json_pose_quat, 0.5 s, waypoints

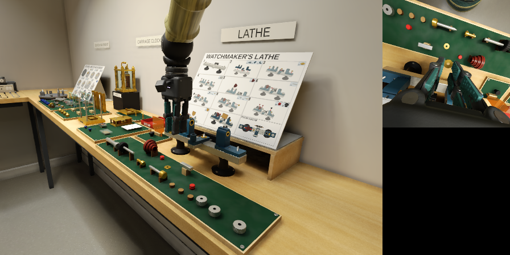R 750 -75 119, -1 -1 -100, 8 100 -1, 19. Base. Camera 312 -523 305, 72 63 -29, 67 -74 3
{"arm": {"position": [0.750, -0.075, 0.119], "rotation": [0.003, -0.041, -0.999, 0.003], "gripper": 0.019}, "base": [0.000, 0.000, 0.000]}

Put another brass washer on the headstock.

{"arm": {"position": [0.833, 0.017, 0.159], "rotation": [0.000, -0.041, -0.999, 0.002], "gripper": 0.015}}
